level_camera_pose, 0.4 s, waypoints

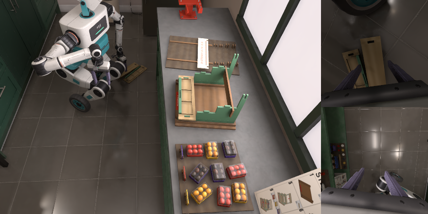R -340 1117 1060, 0 100 0, -99 0 11, 76. L -344 1739 1864, 6 100 -6, -71 9 70, 100. Base. Camera 1816, 3 79 61, 100 -4 0
R415779515500600500401500511076 L414935716506600494429509570100 B500500500

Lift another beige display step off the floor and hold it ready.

L411942711506600493429509570100
